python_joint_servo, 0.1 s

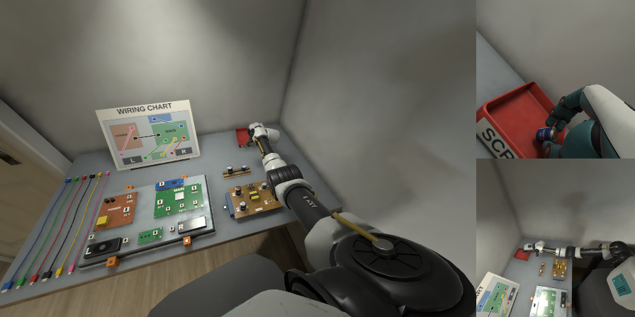R joints 50 18 37 31 -24 -31, 727 -439 43, 45 -15 -88, 89 4 45, 18, tips 15 30 124, 24 62 125, 6 64 125, -10 43 56, -22 42 51. Torso joints 382. Base. Head -25 45. Camera 75 -39 635, 63 -30 -72, -42 -91 1
arm.servo_j([0.868, 0.323, 0.641, 0.541, -0.420, -0.546])
arm.gripper.move(0.018)
arm.move_thumb(0.015, 0.030, 0.124)
arm.move_index(0.024, 0.062, 0.125)
arm.move_middle(0.006, 0.064, 0.125)
arm.move_ring(-0.010, 0.043, 0.056)
arm.move_little(-0.022, 0.042, 0.051)
torso.move(0.382)
base.move(0.000, 0.000, 0.000)
head.move(-0.436, 0.784)

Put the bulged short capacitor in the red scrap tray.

arm.servo_j([0.846, 0.327, 0.705, 0.502, -0.457, -0.492])
arm.gripper.move(0.039)
arm.move_thumb(0.015, 0.015, 0.124)
arm.move_index(0.024, 0.077, 0.125)
arm.move_middle(0.006, 0.078, 0.125)
arm.move_ring(-0.010, 0.041, 0.058)
arm.move_little(-0.021, 0.040, 0.053)
head.move(-0.437, 0.783)
